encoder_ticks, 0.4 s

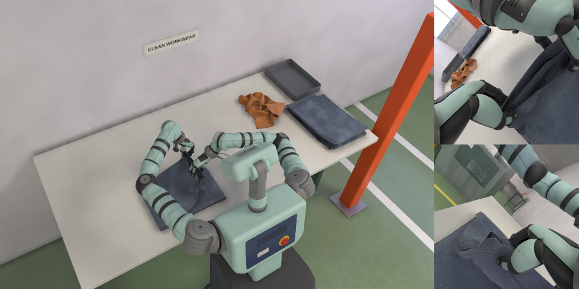R joints 75 42 -52 109 105 -67 8, 449 41 137, 2 21 -98, 7 98 21, 5, tips 13 33 103, 18 50 105, 4 51 105. L joints 95 37 -65 69 132 -93 -16, 573 33 137, 1 21 -98, 7 98 21, 5, tips 15 -34 103, 18 -52 105, 3 -52 104. Torso joints 193. Base. Camera -496 550 1554, 56 -36 -75, -52 -86 3
2906,2529,1462,3292,3242,1288,2142,5,13,33,103,18,50,105,4,51,105,3129,2464,1308,2830,3549,989,1871,5,15,-34,103,18,-52,105,3,-52,104,193,0,0,2048

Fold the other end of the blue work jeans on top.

2780,2561,1503,3327,3219,1363,2032,0,14,46,98,17,40,101,4,46,103,3139,2395,1263,2796,3497,988,1902,0,15,-46,98,17,-43,101,3,-50,103,193,0,0,2048
